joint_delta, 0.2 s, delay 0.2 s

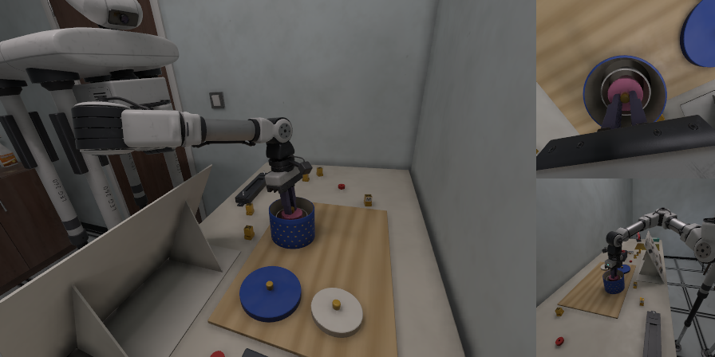R joints 61 105 -95 121 -87 76 -105, 685 -16 101, 12 -3 -99, -27 -96 0, 15. Torso joints 671. Base. Camera 874 -580 461, -37 84 -40, 93 37 -9

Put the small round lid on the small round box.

R492479459506454476519498 B500500500
